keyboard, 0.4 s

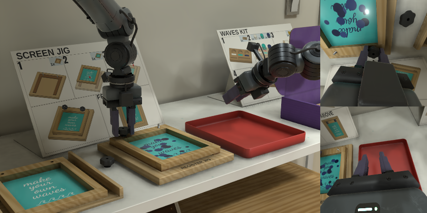R 206 327 1241, -47 62 63, 80 0 60, 34. L -103 393 1148, 0 100 0, -93 0 -37, 33. Base. Camera 450, 0 27 96, 100 1 0

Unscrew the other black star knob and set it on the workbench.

L> q51 x32
